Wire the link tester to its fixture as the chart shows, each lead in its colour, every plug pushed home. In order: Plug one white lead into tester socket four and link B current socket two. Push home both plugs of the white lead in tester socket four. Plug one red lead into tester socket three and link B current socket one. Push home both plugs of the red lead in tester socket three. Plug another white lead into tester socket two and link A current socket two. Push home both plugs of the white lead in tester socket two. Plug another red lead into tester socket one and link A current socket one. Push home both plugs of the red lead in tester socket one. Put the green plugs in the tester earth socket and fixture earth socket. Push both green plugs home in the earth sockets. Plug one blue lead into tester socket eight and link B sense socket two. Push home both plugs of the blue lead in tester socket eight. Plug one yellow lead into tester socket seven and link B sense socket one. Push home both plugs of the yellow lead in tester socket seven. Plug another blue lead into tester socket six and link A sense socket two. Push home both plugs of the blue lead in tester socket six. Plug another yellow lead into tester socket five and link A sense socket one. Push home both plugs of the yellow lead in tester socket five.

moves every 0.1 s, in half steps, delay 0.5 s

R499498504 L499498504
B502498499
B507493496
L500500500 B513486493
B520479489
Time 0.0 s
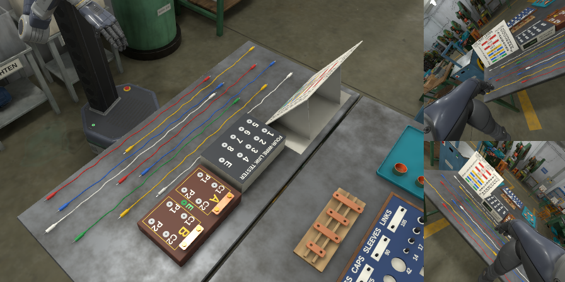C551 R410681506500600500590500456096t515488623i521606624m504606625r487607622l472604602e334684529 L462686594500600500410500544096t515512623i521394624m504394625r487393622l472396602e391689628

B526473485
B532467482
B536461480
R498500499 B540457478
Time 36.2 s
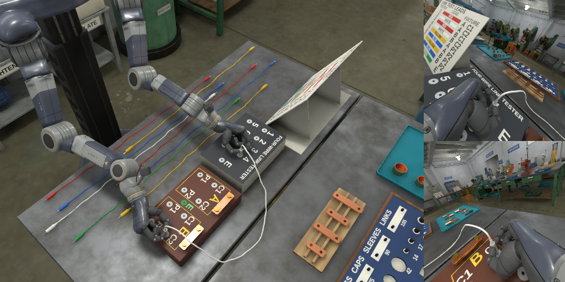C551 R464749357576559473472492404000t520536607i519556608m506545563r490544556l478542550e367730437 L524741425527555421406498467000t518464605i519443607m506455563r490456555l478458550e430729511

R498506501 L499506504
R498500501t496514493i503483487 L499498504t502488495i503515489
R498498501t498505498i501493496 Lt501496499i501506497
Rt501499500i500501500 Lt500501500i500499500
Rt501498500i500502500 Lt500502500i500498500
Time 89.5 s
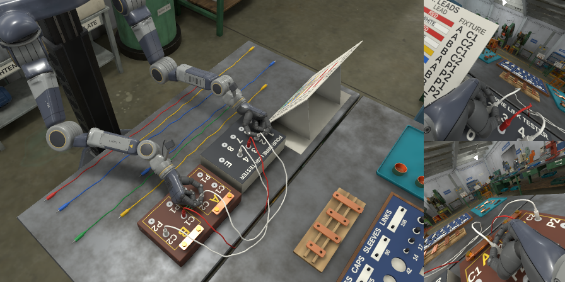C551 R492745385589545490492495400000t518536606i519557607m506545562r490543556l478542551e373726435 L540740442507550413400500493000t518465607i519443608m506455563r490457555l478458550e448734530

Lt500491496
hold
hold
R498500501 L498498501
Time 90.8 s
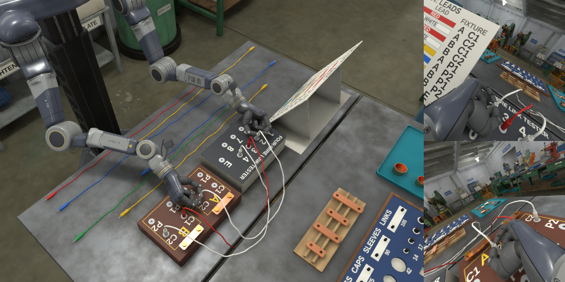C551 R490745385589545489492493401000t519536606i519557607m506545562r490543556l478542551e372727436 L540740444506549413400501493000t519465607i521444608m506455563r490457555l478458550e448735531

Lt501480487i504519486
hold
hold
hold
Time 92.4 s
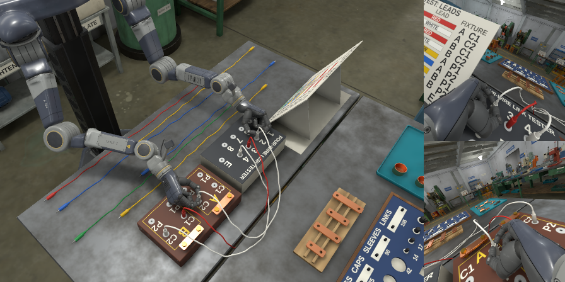C551 R489747385585552490494490401000t521536606i519557607m506545562r490543556l478542551e371726434 L540741445507554416400503493001t519465607i519443608m506455563r490457555l478458551e448735531

Rt500499500i500501500 L495498503t500501500i500499500
Rt501498500i500502500 L495498503t500502500i500498500
Rt501497500i500503500 Lt501504500i500497500
R499498502 Lt501504501i500497500
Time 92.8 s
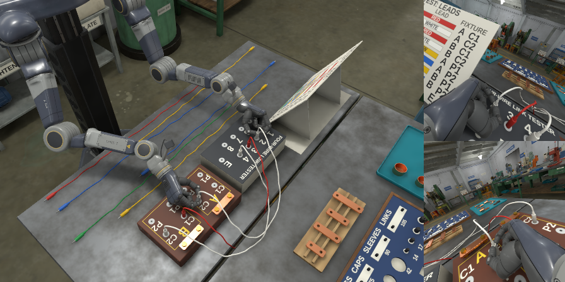C551 R489747385585552490494491401000t520536606i519557607m506545562r490543556l478542551e371726434 L540741445507554416400502493001t519465607i519443608m506455563r490457555l478458551e448735531

Lt500502500i500497500
Rt498499500i499502500m500499505r500500503l500499501 Lt499500500m500501505r500503503l501502502
R499496502499502502500m500498507r500497506l501498505 L498496499502500501500t498500499i499498500m500501506r500502506l500501503
R504490501505504512500t497499500m500498508r500499504l500499504e519476484 L499488496510500503500m500500506r500501504l501502506
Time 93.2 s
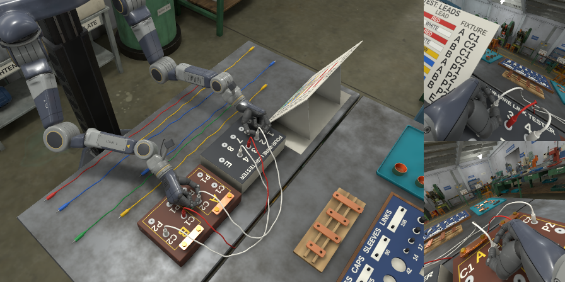C551 R489747385585552490494491401004t521533607i519560607m506545562r490543556l478542551e371726434 L540741446507555417400502493005t520468607i519440608m506455563r490457555l478458551e448735531

R510482501511506522500m500500506r500498506l500499503e534458474 L499482489520500503500m500500506r500500506l501501504
R513480499514506526500m500501504r500499505l501498503 L500478485524500504500t499500500m500500505l500500502
R513482506514506526500m500500502r500498503l501498503 L497480487524498504500m500501504r500501504l500500502
R508486523508504517500m500500502r500500502 L479486492514498502500m500500502r500500502
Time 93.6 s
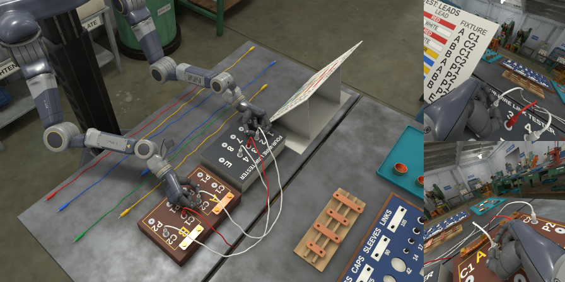C551 R489747386584553490494491401005t520532607i518562607m506543567r490542559l478540552e371726434 L540741445507555417400502493007t519469607i518438608m506456567r490459558l478460553e448735531

R504494540l500500501 L461496498r500500502l501501503
R500504531m500501501l500501501 L468506502
R499514510 L487514501
R500520500l500501501 L500518500
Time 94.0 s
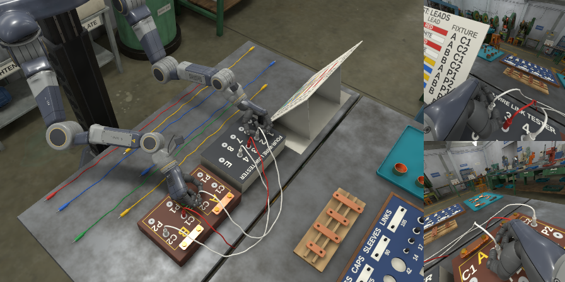C551 R491744386573568492490499401006t518532607i518562607m506543573r490540565l479538557e379717430 L540738443505568427400500493007t518469606i518437608m506456573r490460564l478460557e452730525

R498522499i500500501 L502522501
R498524499502500501500 L501524502i500501500
R499528498 L501528502501500502500m500500501
R499530498i499501501 L503530503
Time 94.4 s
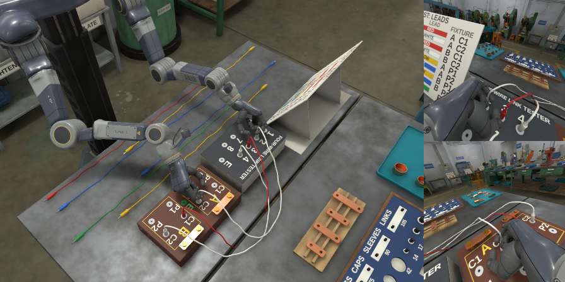C551 R492745391571569492490499401007t518531607i518562607m507543574r490540566l478539559e381718431 L534739442505569428400500493007t517469607i518437608m506456574r490460566l479461560e449732526

R499532496m499500502 L504534501i499499500m500500502
R499532496 L504534501
R499530496i498503501 L504528501
Rm500500503 L502530501i498498501
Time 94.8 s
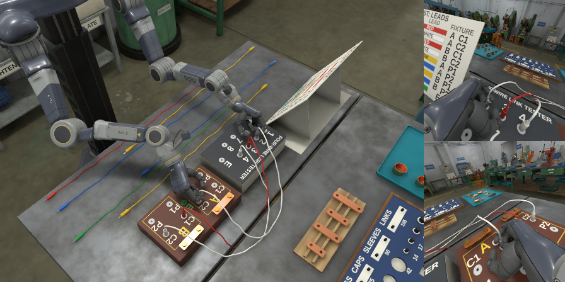C551 R492746391572569492490498401006t518531607i519561607m507544573r490540566l478539559e381718432 L535740443506569428400502493007t517469607i519438608m506456573r490460566l479461560e449732526

Lm499500503
Ri497504502 Li498497502
Lm499499504
R499526498t499496500i496509502m500501503 L502526501t500504500i497492502
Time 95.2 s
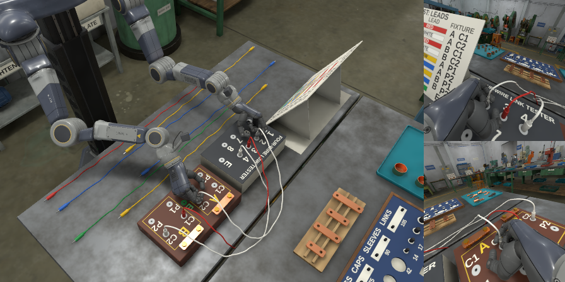C551 R492747390572569491490498401005t518531607i519561607m506543573r490540566l478539559e381719432 L535741443507569428400502493006t517469607i519439607m506457573r490460566l479461560e449732526

R499506498t500495501i496511502m499501504e496496493 L502506501t500505501i496490502
R500486494t500495500i496511501e497490487 L504486501t500504500i496489501m500499503
R500480485t500498500i496510501e499488489 L512480501i496490501
R496476482m500500501 L516476502
R485480486i500497499 L513480514i500503499
R472488488i501494499m500500499 L513490530i501505499m500500499
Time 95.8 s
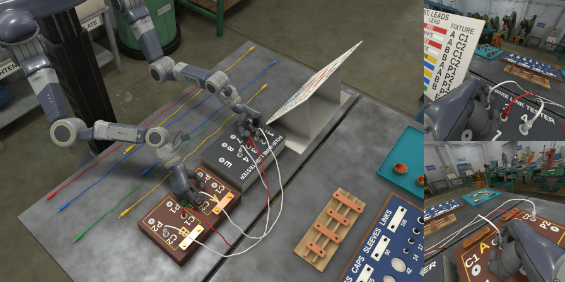C551 R492747391571570492490498401012t517528607i517566608m506544576r490540566l478539559e381718431 L535741443506570428400501493012t517473607i517434608m506457575r490460566l479461560e449732526

R454488502m500500498 L510488546i501505499m500500498
R442482516 L507482558
R441468526 L510468563
R442456530t500502500i500496500e457514497 L513456561502500501500t500498500i500504500
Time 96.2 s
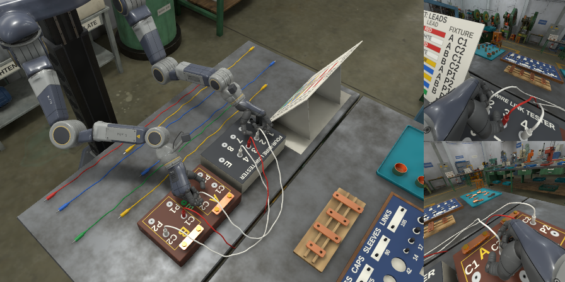C551 R490743387571570492490500401017t517526607i517572608m506544577r490540566l478539559e380717429 L539737444505569428400500493016t517474606i517429608m506456576r490460566l479461560e451730525

R438460523498496508500t500503500 L502460561509504498500t500499499i500503499m500500499
R430472512496492515500t500501500i500499500 L485470562515506498500t500492497i501509496m500500497r500500498l500499498
R417480507494488523500t500503498i501495498m500500499r500500499 L471480569522508496500t500499500i500502500m501500500r499500500l500499500
R405486506492486529500t500501500i500499500r500500501e441500488 L461488576529512493500t500495498i501506498m500500499r500500498l500500499
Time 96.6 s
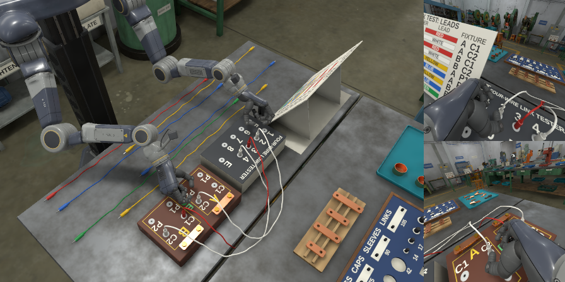C551 R478738390572569492490500401015t517526607i517568608m506543575r490540566l478539559e370722429 L541732457505569428400500492015t517474607i517432608m506456574r490460566l479461560e452732529

R400492508492484531500t500502499i500496499r500500499e437496489 L456494579533512494500t500502502i499497502m500500502r500500501l500500501
R398496508493482533500t500499500i500501500m500500501r500500501e435496495 L454500579533512494500t500502501
R399502506493484533500t500499500e436498499 L452502578533512494500
R399504506491484533500e435498501 L452506578533512494500
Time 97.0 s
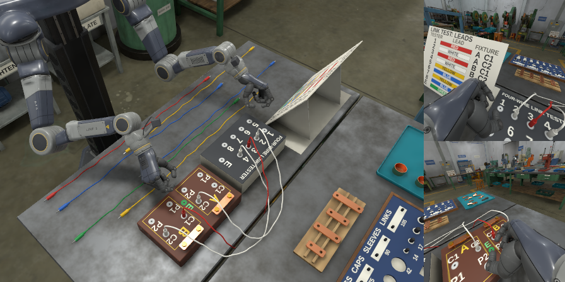C551 R464733393564576494495496400011t517529606i517565608m506543574r490540566l478539559e359724428 L539727469504576436400502496006t517469605i518438606m506456572r490460565l479461559e453733533

R398506508491484533500e434496505 L451508576533514494500
R399506506493484533500e436492508 L451510576532514496500
R401508507493484533500e435490512 L451512576533512494500
R401512507491482533500e431490517 L451516576533512494500
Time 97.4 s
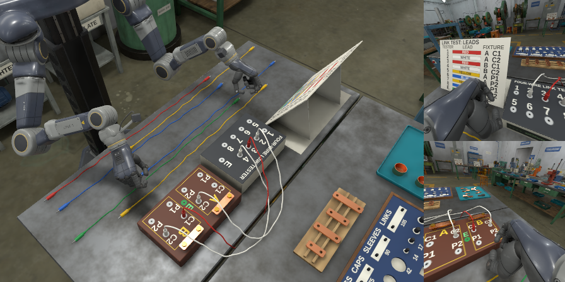C551 R442732394546589495508490401009t517530606i518564607m506543574r490540566l478539559e345724427 L529726487504589455400507506009t517470606i518435608m506456574r490460566l478461559e450737539

R401516507491484533500e430490523 L451522576533512494500
R401518507493484533500e431488527 L451526574533512494500
R403520507493484533500e429486533 L454530572533512494500
R405526508492484531500e428482539 L456536571533512494500
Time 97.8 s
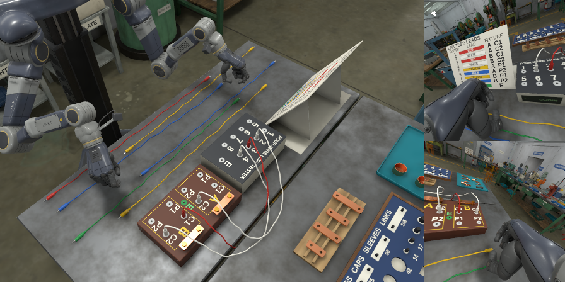C551 R419734395524597493523488403010t517529606i518565607m506543575r490540567l478539559e330723430 L518729505505597477402509518010t517471606i517435608m506456574r490460566l478461560e445740545

R407532508492484531500e428476543 L457542569532512496500
R407536508493484533500 L458546565532512496500
R411540507494484531500 L461550562531512494500
R415544506492486531500e433452542 L464554559531512494500
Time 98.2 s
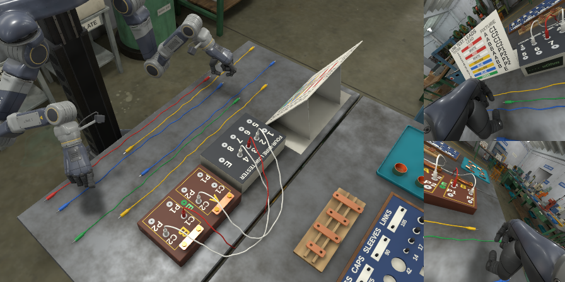C551 R394739396498599488540489409010t517529606i518565607m506543575r490540567l478539559e314721437 L507735524510599504405508530010t517471606i517435608m506456574r490460566l478461560e435744552

R426546507493486527500e436422514 L469554554528510495500
R436544506494488523500e447402488 L474550545522508496500
R451536504496494515500e466412481 L481540532514504495500
R466524503498498506500e481434485 L488528522507502498500
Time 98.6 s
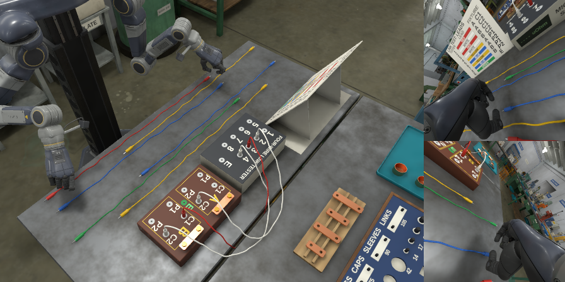C551 R376746397480596481551494414010t517529606i518565607m506543575r490540567l478539559e298715448 L499744537514596523408504539010t517471606i517435608m506456574r490460566l478461560e417747560

R482512504e491466494 L494516513
L498506506
hold
R501500502
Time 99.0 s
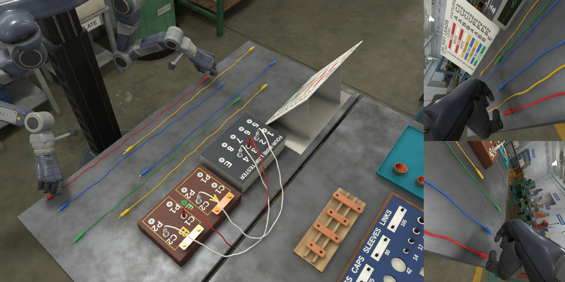C551 R360756398465590474559500419010t517529606i518565607m506543575r490540567l478539559e287697448 L493755547519590539411500545010t517471606i517435608m506456574r490460566l478461560e398743567

L499500502
hold
hold
R501498502
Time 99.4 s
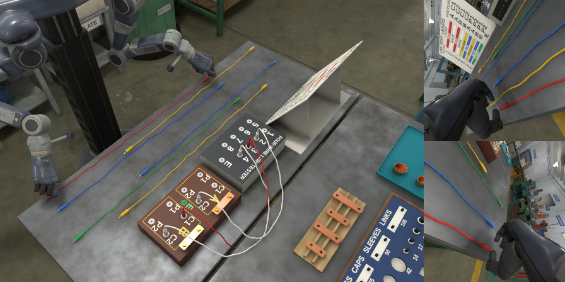C551 R358757398465590474559500419010t517529606i518565607m506543575r490540567l478539559e285693447 L493757548520590539411500545010t517471606i517435608m506456574r490460566l478461560e396742568

L499502502
R502498501
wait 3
R499512502499498502500e504488486 L501516502
R499524502e508484477 L501534502
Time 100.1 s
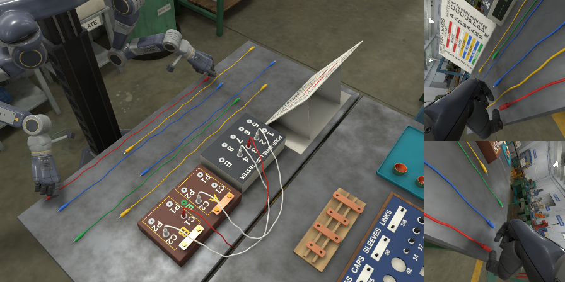C551 R359757398465590474559500419010t517529606i518565607m506543575r490540567l478539559e285693447 L492757548519590539411500545010t517471606i517435608m506456574r490460566l478461560e396742568

R501532502e509484473 L501536502
R501534504e511486474 L499526502
R499528502e510492480 L497516503
R499518502e508494486 L494506507
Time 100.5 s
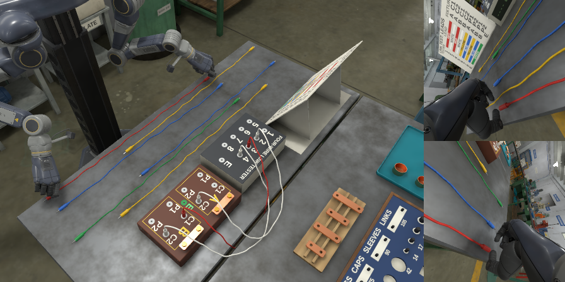C551 R359759398464590474560500420010t517529606i518565607m506543575r490540567l478539559e286692446 L493759548519590539411500545010t517471606i517435608m506456574r490460566l478461560e395742568

L491500510
R499506502i500500502 L491498510
Rt501500501 L494500507
Ri499500502 L498504501
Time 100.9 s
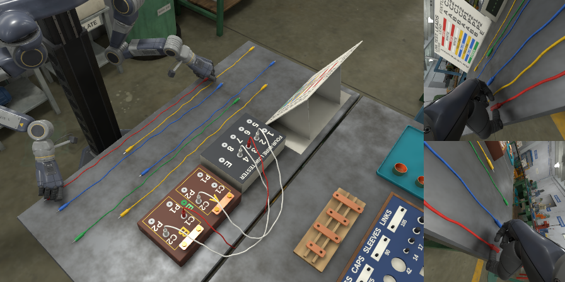C551 R359765398464590474560500420010t517529606i518565607m506543575r490540567l478539559e288690440 L492764548519590539411500545010t517471606i517435608m506456574r490460566l478461560e392741569

L500508500
L500512500
Ri499501502
hold
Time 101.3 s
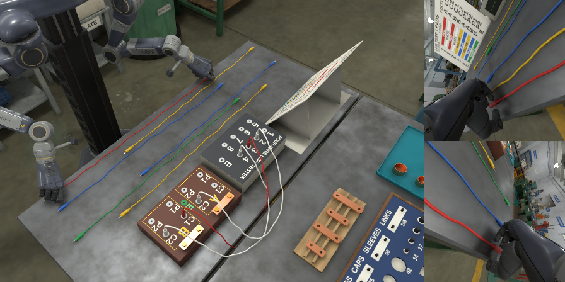C551 R359765398465590473560499420009t517529606i518564607m506543574r490540567l478539559e289689439 L491765550520590539411500545010t517471606i517435608m506456574r490460566l478461560e390739570

Rt501504501i500497502 Lt500496501i500503501
Rt501505500i501496501 Li500504501
Lt500496500
R497508503i500495500 Li501505500
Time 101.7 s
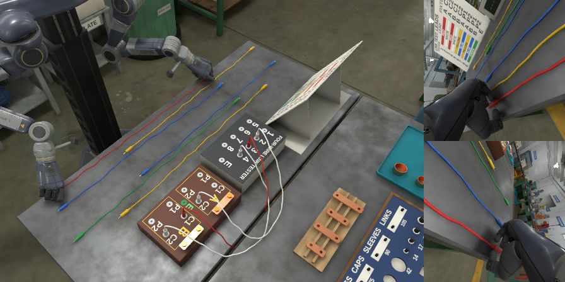C551 R359765398465590473560499420009t517530606i518564607m506543574r490540567l478539559e289689439 L491766550520590539411500545010t517471606i518435607m506456574r490460566l478461560e389739570

Ri500496501 Lt501498500i501505500
Rt500501501i500496501
Rt500500499i500498499m500501499r500500499 Lt501502500i500500501
Rt501508495i502491495m500500497r500500497l501500498 L498506501502500501500t501495497i501506497m500500498r500500499l501500499
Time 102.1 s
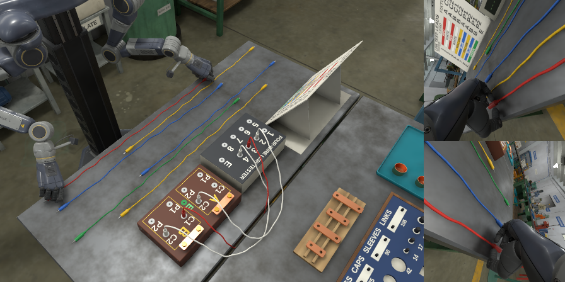C551 R359765398465590473560499420004t517534606i518562607m506543574r490540567l478539559e289689439 L491765550520590539411501545005t517467607i518438608m506456574r490460566l478461560e389739570

Rt502515491i503485491 Lt502487492i502512492m500500497r500500497l501500497
Rt502516491i503484491m500500497r500500497l501500497 L498506501t502482489i503517489m500500497
Rt502517491i503483491m500500497r500500497 Lt502483490m500500497r500500497l501500497
Rm500500497r500500497l501500498 Lt502482490i504518490m500500497r500500497l500500498
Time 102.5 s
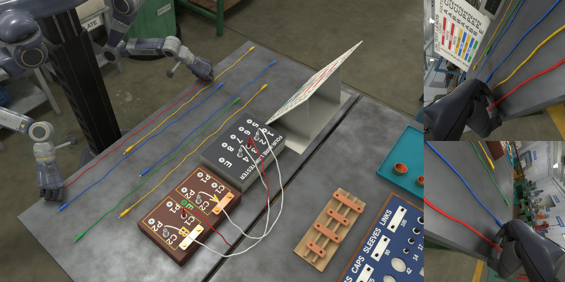C551 R359765398465590473560499420001t517535606i518560607m506543574r490540566l478539559e289689439 L491765550520590539411501545002t517466606i519441607m506456574r490460566l478461560e389739570

Rt502517490i503482490m500500497r500500497l500500498 Li503518489m500500497l500500498
Rm500500497r500500497l500500498 Lm500500497r500500497l500500498
Lm500500497l500499498
R499504504m500500497r500501497l500501498 L499504502t501482489m500500497r500499497l500499498
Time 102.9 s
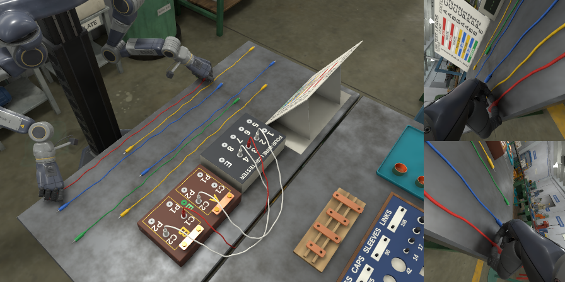C551 R359766398465590473559499420000t518536605i519559606m506543570r490540563l479539556e289689440 L491766550521590539411501545000t518464605i519442607m506456571r490460563l479461557e389739570

R505494503499500498500e503488490 L501494496498500499500
R514480504495500495500e505478483 L505480491493500494500m500499497r500499498l500499498
R529458501491498487500t502516490i504484490m500501498r499501499l500501499e502484492 L513458481489500489500t501483490i503516489
R543442501487498480500t501512493i502488493r499501498l500501498e500494500 L519444474482502483500t501489494i502512492m500499498r499499498l500499498
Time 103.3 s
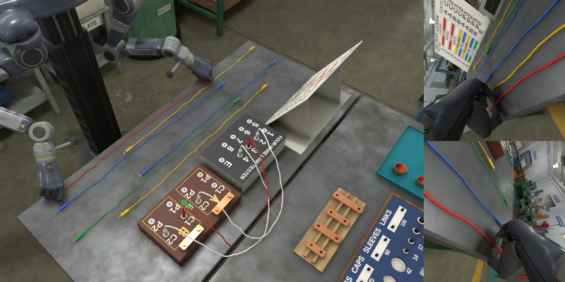C551 R359765398465590473560499420000t518536605i518559607m506543566r490540559l479539554e289689440 L491765550521590539411501545000t519464606i519442607m506456567r490460560l479460554e389739570

R560428501479496471500t501507496i502492496m500501498e503494495 L530430465476504475500t500494497i501508495m500499498
R573422499472494466500t500506497m500501499r500501499l500501499e507512496 L538424458470504467500m500499499r500499499l500499499
R582424497469494461500t501508496i502492495r500502500e505550512 L543424454465506462500r500498499
R586424496468492458500t501510495i502490494e508578525 L546424452463508461500t501491496i502510494m500500501
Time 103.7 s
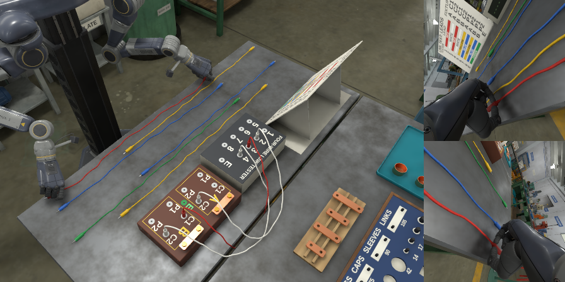C551 R364760398472591469560491420000t518537605i518558607m506544563r490541557l478541552e289686438 L493759546526591533411509545000t518463605i519443607m506455563r490459557l478459551e390740570

R585424494468492456500t501512493i502488492e517578521 L547426448463508461500t501489495i502511493
R584424487471494455500t502514492i502486491e531572508 L546426444462506465500t502487493i503513491
R584424481478496457500t502516491i502484490e541564492 L542426437462504473500t502485492i503515490
R578424473487498457500t502517490i504483489e550556484 L536424427460500479500t502483490i504517488r500500501
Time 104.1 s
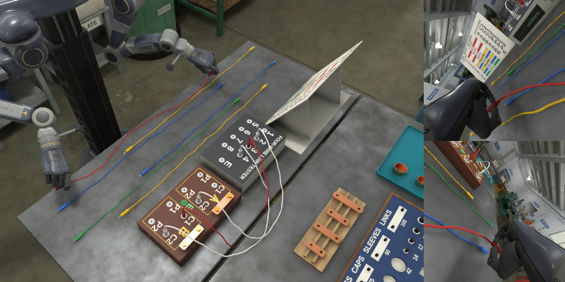C551 R382743396498586450556460428000t518536605i519558607m506545562r490543556l478542550e290690438 L503743535549586511419541543001t517464605i518443607m506454562r490457555l478458550e392741569

R571424465497500458500e554544477 L529424421459498489500t502484491i504516489
R565424459505502458500i504483488e558534470 L522424417459498499500t501488493i502513491
R558424453513504460500e562520463 L517424413457498507500t502486492i503515490
R551426449521504462500e561506456 L511426412457496513500t502484491i503517488
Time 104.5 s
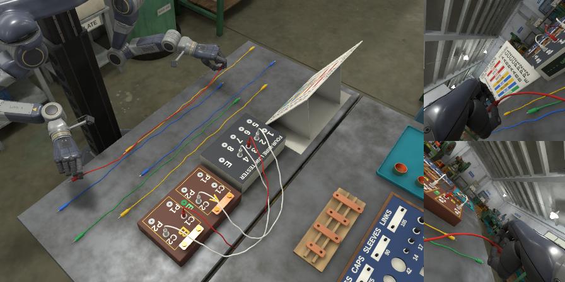C551 R401725392526572435541431440000t518537605i519557607m506545562r490543556l478542550e296705439 L513725521568572486433569529000t518464605i519443607m506454563r490457555l478458550e398743567

R547428446527504462500e560492452 L508428409457496520500t503483490i503517487
R547430442531506463500e560480448 L508430407456496525500
R548432438535504464500e561472450 L511434406457496528500
R552436437537502464500e562468453 L517438405457496528500t502483491
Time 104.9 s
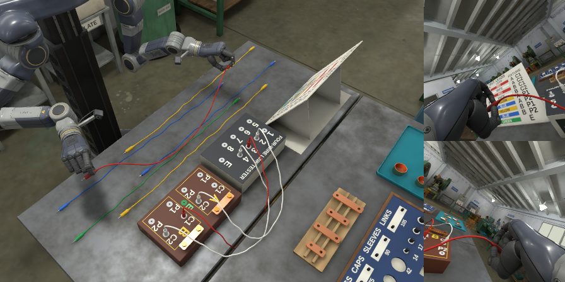C551 R415711384543565438520426436000t518537605i518557607m506545562r490543556l478542550e309712432 L518711503569565468433574508000t517463605i520443607m506454563r490457556l478458550e418747561

R559442435537502464500e566464456 L530444404457496530500
R568450431537500464500e571462461 L542452406457496530500
R577462428538496467500e573464468 L555464409459496528500
R582476427537494469500e576464473 L571478413461496529500
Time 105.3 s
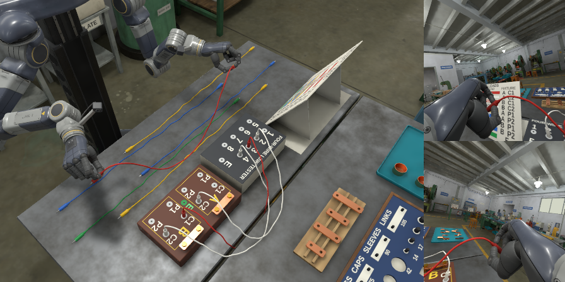C551 R426696371560564452498441420000t518537605i518557607m506545562r490543556l478542550e322708421 L520696482559563450422560483000t518463605i519443607m506454563r490457556l478458550e444741545

R588486428534492472500e578462478 L583488421464496528500
R593494432531490475500e590460483 L589496424469498525500
R601496440526492480500e602456492 L591500429474498520500
R606500454519494484500e610452500 L588504433477498515500
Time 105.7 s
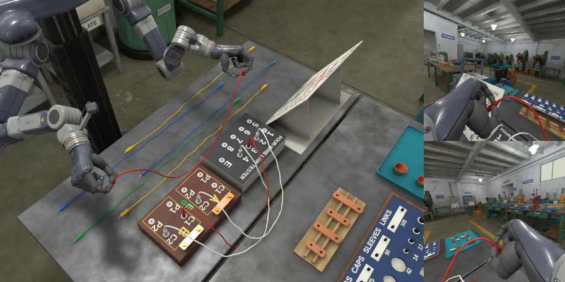C551 R442686356576558470487468406000t518537605i518557607m506545562r490543556l478542550e338700413 L529685459547556432412532465000t518463605i519443607m506454563r490457556l478458550e457728527

R606512485509496490500e605464511 L573514445
R602526515503500497500e600480523 L556528459495500503500
R592544543e580500528 L535542476
R579560561e559518528 L520554493
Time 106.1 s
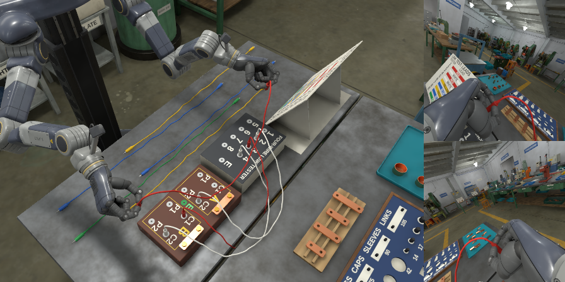C551 R466684340588547490491497400000t518537605i518557607m506545562r490543556l478542550e357691409 L550683439539546420409504458000t518463605i519443607m506454563r490457556l478458550e465713516

R567572568498502501500t502515492i504484489e548528529 L508564500t502485492i504516488
R561576572499502502500t501511495i503488492r500500499e545532533 L503566503502500499500t501490495i503513491m500500499r500500499
R556576575t500506498i502492495m500500499e543534534 L499568504t501495498i502509494
R552576576e540534536 L495568509
